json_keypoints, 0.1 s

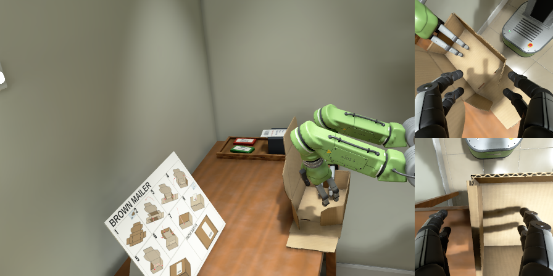R 536 -100 803, 0 0 -100, 3 100 0, 126, tips 18 -74 146, 18 73 147, -18 74 147, -18 -74 147. L 535 129 903, -7 -45 -89, -64 71 -31, 81, tips 18 51 147, 18 -46 147, -18 -46 147, -18 46 147. Base. Camera 374 1415 1638, 34 -86 -38, -94 -32 -12
{"right": {"points": [535.2, -99.6, 922.9, 533.2, -173.2, 803.3, 537.9, -27.2, 802.6], "thumb": [18.4, -73.7, 146.5], "index": [18.4, 73.3, 147.0], "middle": [-18.4, 74.0, 146.7], "ring": [-18.4, -74.0, 146.7]}, "left": {"points": [543.2, 183.1, 1009.7, 503.0, 164.1, 887.3, 567.1, 93.0, 918.8], "thumb": [18.1, 51.1, 146.8], "index": [18.4, -45.6, 146.6], "middle": [-18.4, -46.4, 146.8], "ring": [-18.4, 46.0, 146.7]}, "base": [0.0, 0.0, 0.000]}

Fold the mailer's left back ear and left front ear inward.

{"right": {"points": [535.0, -98.7, 918.9, 533.4, -172.2, 799.3, 538.0, -26.3, 798.6], "thumb": [18.4, -74.5, 146.5], "index": [18.4, 73.7, 146.8], "middle": [-18.4, 74.0, 146.9], "ring": [-18.4, -73.9, 147.1]}, "left": {"points": [537.8, 213.4, 1004.4, 495.8, 177.3, 888.3, 564.1, 122.1, 917.7], "thumb": [18.1, 46.7, 146.8], "index": [18.4, -38.5, 146.1], "middle": [-18.4, -39.3, 146.3], "ring": [-18.4, 39.0, 146.2]}, "base": [0.1, 0.0, 0.000]}
